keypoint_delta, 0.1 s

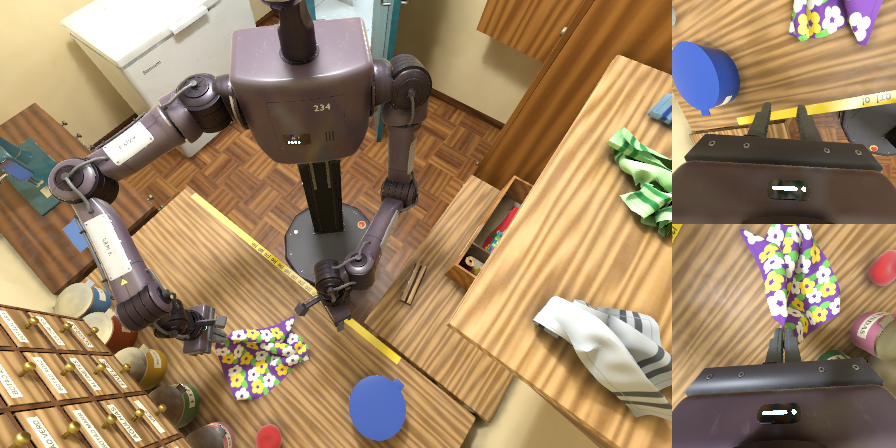R -346 893 72, 20 97 -11, 12 -14 -98, 2. L -34 922 120, 5 93 -36, -48 34 81, 37. Base. Camera 1879, -3 91 41, 100 4 0

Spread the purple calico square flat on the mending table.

R502500499501500495500501504 L503500500 B500500499
